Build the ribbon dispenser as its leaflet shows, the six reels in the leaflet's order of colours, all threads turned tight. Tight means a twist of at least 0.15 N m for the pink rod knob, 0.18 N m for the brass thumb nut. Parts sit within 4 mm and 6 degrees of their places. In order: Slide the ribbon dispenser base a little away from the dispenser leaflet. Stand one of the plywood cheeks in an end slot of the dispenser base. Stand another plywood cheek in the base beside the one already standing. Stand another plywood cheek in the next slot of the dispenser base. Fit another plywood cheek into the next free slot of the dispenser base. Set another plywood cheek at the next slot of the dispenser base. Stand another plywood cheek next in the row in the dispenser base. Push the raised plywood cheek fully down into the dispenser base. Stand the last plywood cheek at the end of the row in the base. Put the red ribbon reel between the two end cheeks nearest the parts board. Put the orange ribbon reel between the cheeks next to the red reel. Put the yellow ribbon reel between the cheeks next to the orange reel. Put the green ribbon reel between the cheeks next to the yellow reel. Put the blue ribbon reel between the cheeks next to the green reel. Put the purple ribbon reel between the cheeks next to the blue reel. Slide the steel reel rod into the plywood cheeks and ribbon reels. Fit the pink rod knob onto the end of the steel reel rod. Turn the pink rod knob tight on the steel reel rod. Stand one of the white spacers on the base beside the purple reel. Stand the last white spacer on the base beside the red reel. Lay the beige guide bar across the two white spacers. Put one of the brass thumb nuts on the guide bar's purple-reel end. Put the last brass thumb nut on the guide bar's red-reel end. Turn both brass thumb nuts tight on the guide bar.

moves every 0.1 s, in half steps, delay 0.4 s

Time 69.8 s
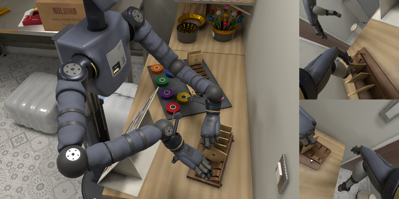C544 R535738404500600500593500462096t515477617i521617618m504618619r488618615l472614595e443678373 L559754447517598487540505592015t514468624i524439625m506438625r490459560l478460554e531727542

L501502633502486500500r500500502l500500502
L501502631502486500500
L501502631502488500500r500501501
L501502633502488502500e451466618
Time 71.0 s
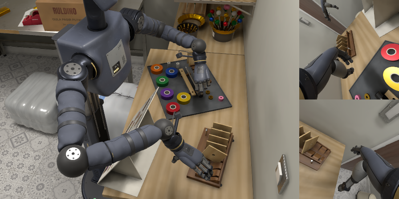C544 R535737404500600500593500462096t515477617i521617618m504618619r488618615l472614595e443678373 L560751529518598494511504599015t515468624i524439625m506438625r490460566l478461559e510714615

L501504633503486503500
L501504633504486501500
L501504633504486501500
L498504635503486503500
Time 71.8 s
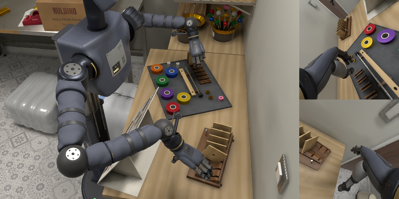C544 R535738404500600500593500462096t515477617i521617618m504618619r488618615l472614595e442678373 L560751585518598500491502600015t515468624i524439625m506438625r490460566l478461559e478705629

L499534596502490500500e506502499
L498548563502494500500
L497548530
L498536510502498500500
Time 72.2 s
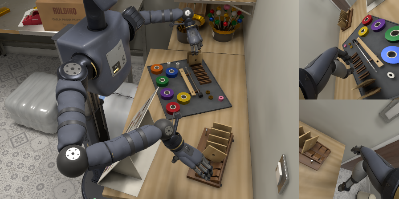C544 R535738404500600500593500462096t515477617i521617618m504618619r488618615l472614595e443678373 L560751613518598502481501598015t515468624i524439625m506438625r490460566l478461559e473704629

L500518502
hold
hold
hold
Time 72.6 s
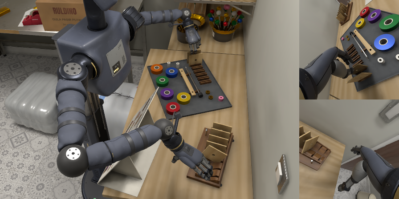C544 R535738404500600500593500462096t515477617i521617618m504618619r488618615l472614595e443678373 L560760625517598503478501597015t515468624i524439625m506438625r490460566l478461559e475705629

hold
L500514498
L500526498t500497500i499503500m500504500
L500532498500500502500t500496500i499504500m500505500
L500530500m501505500
L500518500t500496500i500504500m501505500
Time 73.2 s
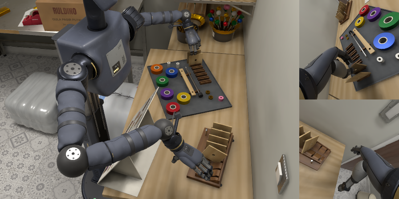C544 R535738404500600500593500462096t515477617i521617618m504618619r488618615l472614595e443678373 L560762625517598504477500597015t515468624i524439625m506438625r490460566l478461559e475706628

Lt500496500i500504500m500505500
L500500500i500504500m500505500
Lt500501500i500504500m500501499
Li500505500m500500499
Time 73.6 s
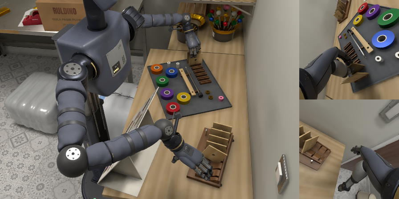C544 R535738404500600500593500462096t515477617i521617618m504618619r488618615l472614595e443678373 L560768625516599504477500597008t515465624i523442625m506442625r490460566l478461559e476708627

L500498500t501494498i500501499m499503498
L500484500t501487496i499502498m499506498r500499498l501500498
L498466498t502482494i498504497m499508497r500500497
L499442485t502485495l501499497
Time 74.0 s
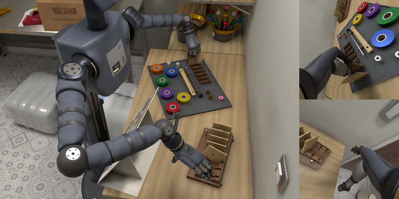C544 R535738404500600500593500462096t515477617i521617618m504618619r488618615l472614595e443678373 L560768625516599504477500597003t515464625i524446625m507446626r490460566l478461559e476708627

L497428467500502500500i499506498r500500497e487476513
L497438421500508500500t501487496r500500497l501500498e486482509
L498458381500512500500l500500498e493496503
L497472358500514500500r500500497l500500498e504502499
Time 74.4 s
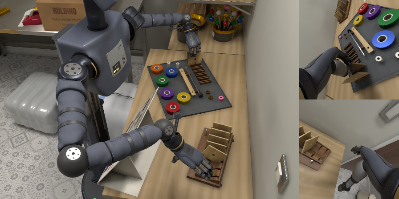C544 R536738404500600500593500462096t515477617i521617618m504618619r488618615l472614595e443678373 L560765625516599504477500597001t515462624i523446625m506447625r490460564l479461558e476707628

L496478352500514500500e516500502
L496480352498514500500m500508496r500499497l500499498e532496503
L496480352498514500500
L498478352498514500500
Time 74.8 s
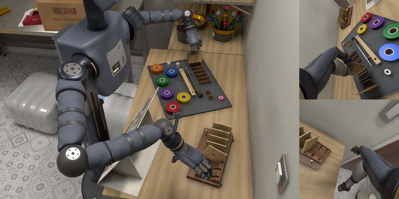C544 R535737404500600500593500462096t515477617i521617618m504618619r488618615l472614595e443678373 L560753609517599503482500598000t515462624i524446625m506447625r490460561l479460555e473704629

L498478354498514500500r500499498l500499498
L498480364498514500500
L498482372498512500500
L499484387498510500500r499498499
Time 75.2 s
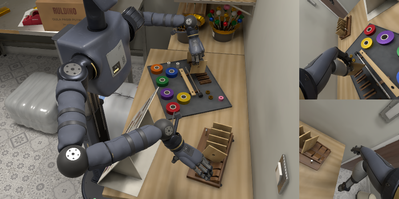C544 R535738404500600500593500462096t515477617i521617618m504618619r488618615l472614595e443678373 L559748578517599502492499600000t515462624i524446625m506447625r490459558l478459553e480703630

L500486408498508500500e582486473
L500488418498508500500e553550455
L500488416498508500500e540598431
L499486397498510500500e552604407
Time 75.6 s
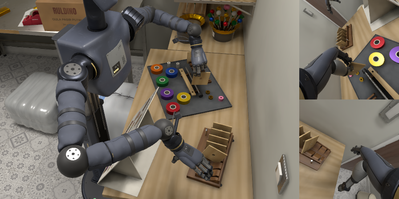C544 R535738404500600500593500462096t515477617i521617618m504618619r488618615l472614595e443678373 L558744549517599500502499600000t515462624i524446625m507447625r490459556l478458551e499697630

L499484379498512500500e566586388
L498480362500514500500e576566372
L498478354500514500500e574550361
L496478352498514500500e567534355
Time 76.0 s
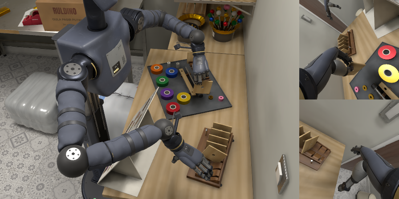C544 R535738404500600500593500462096t515477617i521617618m504618619r488618615l472614595e443678373 L558741530517599499508500600000t515462624i524446625m507447625r490457556l478458551e513704620

L496478354498514500500e557520355
L496476354498514498500e547504355
L496478354498514498500e536492356
L496484354498512500500
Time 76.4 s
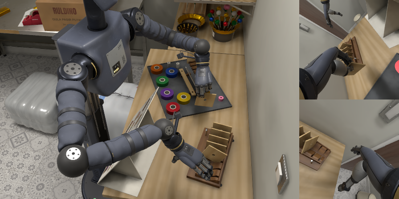C544 R536738404500600500593500462096t515477617i521617618m504618619r488618615l472614595e443678373 L557738502516599497518500598000t515462624i524446625m507447625r489457556l478458551e529719593

L496492356498512500500
L496514372498512500500e508474393
L497540397498510500500e496482419
L500562428498506500500
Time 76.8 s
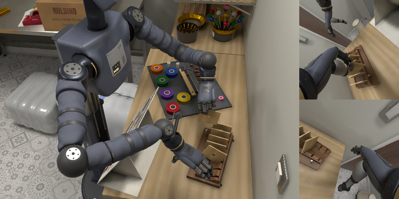C544 R535737404500600500593500462096t515477617i521617618m504618619r488618615l472614595e443678373 L557733470516599496528500596000t515462624i524446625m507447625r489457556l478458551e539721562

L502574453496504499500
L502578474
L501574488498502502500
L501554496t500488496m499509495
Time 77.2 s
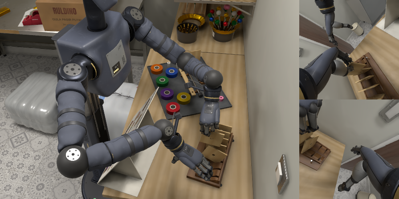C544 R535738404500600500593500462096t515477617i521617618m504618619r488618615l472614595e443678373 L555736442516599495536499593000t515462624i524446625m507447625r489457556l478458551e541715538

L500532500
hold
L500504502
hold
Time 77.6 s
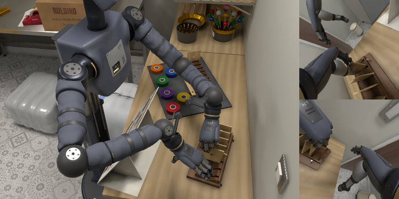C544 R535738404500600500593500462096t515477617i521617618m504618619r488618615l472614595e443678373 L556751435515599494539500592000t515462624i524446625m507447625r489457556l478458551e537719532

hold
hold
L498502500497504495500
L498504502494508490500
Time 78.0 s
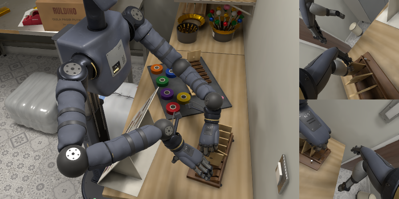C544 R535738404500600500593500462096t515477617i521617618m504618619r488618615l472614595e443678373 L555755435515599493539500592000t515462624i524446625m507447625r489457556l478458551e536720533

L495510503494510488500
L497516503494508490500
L500524502495506495500
L500532500
L500532500
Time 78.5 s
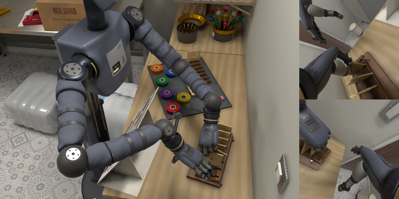C544 R535738404500600500593500462096t515477617i521617618m504618619r488618615l472614595e443678373 L555756434518598491542501591000t515462624i524446625m507447625r489457556l478458551e535721534

L500526500t500490497i499504499m499507497
L500516500t500497499i500501500m500502499
L500506500500500498500t500501500i500499500m500499500
Lt500502500i500498500m500498500
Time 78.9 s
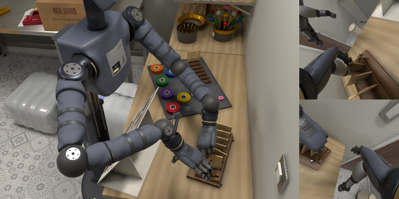C544 R535738404500600500593500462096t515477617i521617618m504618619r488618615l472614595e443678373 L555761435522597487546502589000t515462624i524446625m507447625r489457556l478458551e534723535

L500498500500500500500t500503500i500497500m500497500
L500488500t500504500i500496500m500496500
L500474502t500504500i500495500m500493500r500502504l500502504
L500456502r500501504l500501503
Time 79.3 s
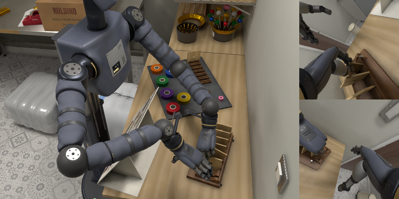C544 R535738404500600500593500462096t515477617i521617618m504618619r488618615l472614595e443678373 L555765435523597487546501589002t515463625i524445626m507447626r489457556l478458551e533724535

L500444500t500501500r500502507l501502506
L500448500i500499500r500500504l500500503
L500466500r500500504l500500503
L500482500r500500502l500500502
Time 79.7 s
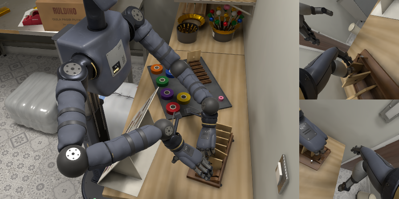C544 R535738404500600500593500462096t515477617i521617618m504618619r488618615l472614595e443678373 L555762435523597487546501589011t515467625i524441625m507442625r490457556l478458551e533723535

Lr500500502
hold
Lr500500501l501500501
Lr500501501
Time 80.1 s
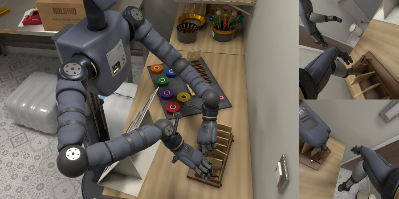C544 R535738404500600500593500462096t515477617i521617618m504618619r488618615l472614595e443678373 L555752435523597487546501589015t515468625i524439625m507438626r490459563l478460557e536720535

L502500500t500499500i500501500m500501500
L507494506501498504500r500501501l500501501
L513484513504496509500
L525476526509494514500
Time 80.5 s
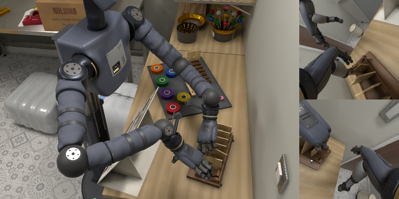C544 R535738404500600500593500462096t515477617i521617618m504618619r488618615l472614595e443678373 L555751435523597487546501589015t515468625i524439625m507438626r490459565l478460558e536720535

L533476534511492517500l501500500
L532496530509492514500
L522522521508496512500
L510530510
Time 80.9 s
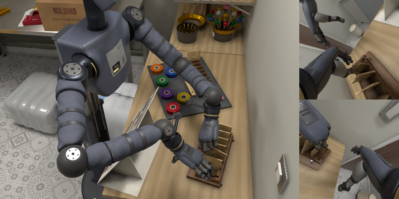C544 R535738404500600500593500462096t515477617i521617618m504618619r488618615l472614595e443678373 L557750436520597489544502590013t515467625i524440625m507439626r490460566l478461560e537719535

L501526504
hold
L500504500500498500500
hold
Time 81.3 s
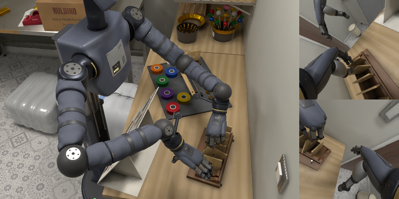C544 R535738404500600500593500462096t515477617i521617618m504618619r488618615l472614595e443678373 L562750442510599496540500592013t515468625i524440625m507439625r490460566l479461560e540716536

hold
hold
L500514500
L500528502500502502500t500495500i500504500m500505500
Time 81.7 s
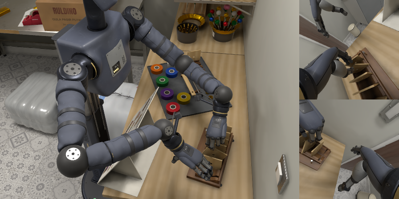C544 R535738404500600500593500462096t515477617i521617618m504618619r488618615l472614595e443678373 L563753443509600496540500592013t515468625i524440625m507439625r490460566l479461560e539717536

L500534502t500494500i500505500
L500530500i500505500m500506500
L500518500t500495500i500506500m500506500
L500506500t500498500i500506500m500506500
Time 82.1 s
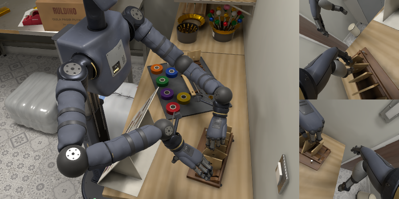C544 R535738404500600500593500462096t515477617i521617618m504618619r488618615l472614595e443678373 L563755443508600496539500592013t515467625i524440625m507439626r490460566l479461560e539718536

Lt500496498i499502499m499502498
L500498500t501489496i498502498m499503497r500499498l500500498
L500486500t502483493i498504497m499504496r500500497
L500468500500500498500t502484494i499506497m500506497l501500497
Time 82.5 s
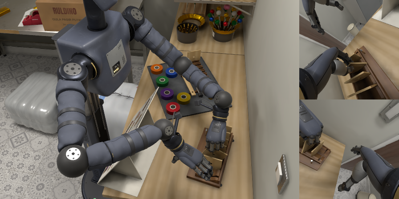C544 R535738404500600500593500462096t515477617i521617618m504618619r488618615l472614595e443678373 L563760443508600496540501592002t515463625i524445626m507446626r490460566l479461560e537719536

L498444502499500494500t502486495r500500497
L493432505495500487500t501487496r500500497l501499497
L486448507488498473500
L480480508484498462500r500500497l500500498
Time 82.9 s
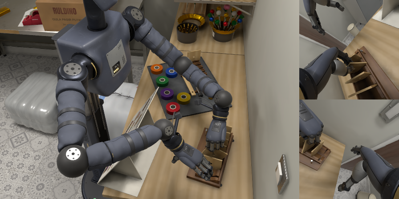C544 R536738404500600500593500462096t515477617i521617618m504618619r488618615l472614595e443678373 L563758443508600496540500592000t515461624i523445625m506445625r490460564l479461558e538719536

L480516508486498464500m499507496l500500498
L486540507488500473500
L491546504493500484500r500499497l500499498
L496536501
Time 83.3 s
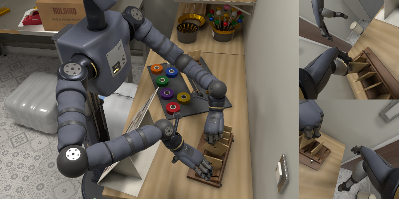C544 R535738404500600500593500462096t515477617i521617618m504618619r488618615l472614595e443678373 L561747443523597491539500592000t515461624i524445625m507445625r490460561l479460555e539718540

L500520498
Lm499507497r500499499l500499499
hold
hold
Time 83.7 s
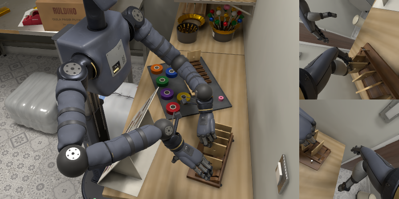C544 R535738404500600500593500462096t515477617i521617618m504618619r488618615l472614595e443678373 L559754444539591484539500592000t515461624i524445625m507445625r490460558l478460552e535725548

Lr500498499
hold
hold
L500500500498500500500e492508498
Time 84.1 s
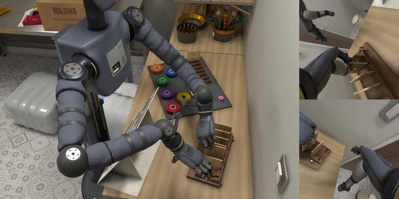C544 R535738404500600500593500462096t515477617i521617618m504618619r488618615l472614595e443678373 L559756444539591484539500592000t515461624i524445625m506445625r490459557l478458551e534726548

Le477520491
Le465530484
Le464528480
hold
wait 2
